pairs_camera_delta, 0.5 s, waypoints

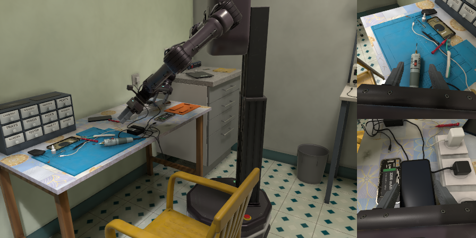R -133 -119 1925, -35 88 -33, -85 -15 50, 73. L -287 1 1432, -69 72 -6, -38 -29 88, 52. Base. Camera 603, -2 -94 -33

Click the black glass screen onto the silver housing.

R: position x=-36 y=-15 z=-32 rotation rx=+0.1 ry=-1.1 rz=-0.1 grip=-6 | L: position x=+0 y=+0 z=+0 rotation rx=-0.4 ry=-0.1 rz=+0.2 | base forward=+0 left=+0 turn_left=+0.0
